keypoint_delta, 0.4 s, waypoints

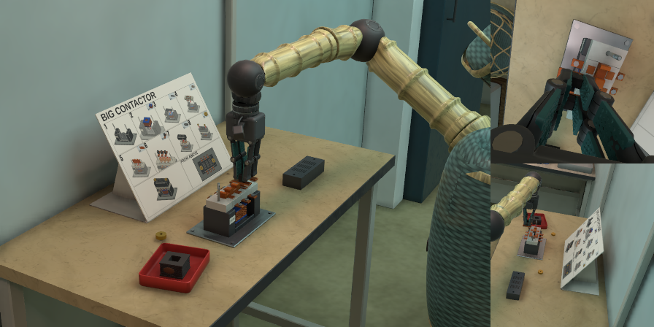R 11 773 1724, 1 100 0, -86 1 51, 13. Camera 937, 1 40 92, 100 -1 0

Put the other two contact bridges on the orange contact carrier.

R462505518488501507511501494
